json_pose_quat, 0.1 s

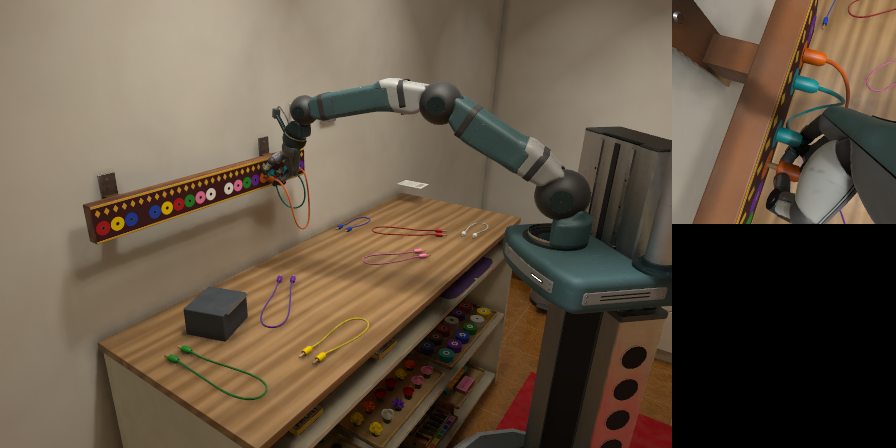R 711 -395 1102, 80 7 -60, -52 -44 -73, 2, tips 16 35 106, 18 58 108, 7 45 63. Base. Camera 710 968 1506, -13 -92 -37, -99 15 0
{"arm": {"position": [0.711, -0.395, 1.102], "rotation": [0.262, -0.768, 0.459, -0.361], "gripper": 0.002, "thumb": [0.016, 0.035, 0.106], "index": [0.018, 0.058, 0.108], "middle": [0.007, 0.045, 0.063]}, "base": [0.000, 0.000, 0.000]}

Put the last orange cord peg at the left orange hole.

{"arm": {"position": [0.714, -0.399, 1.103], "rotation": [0.262, -0.769, 0.458, -0.362], "gripper": 0.000, "thumb": [0.021, 0.059, 0.089], "index": [0.024, 0.032, 0.089]}}
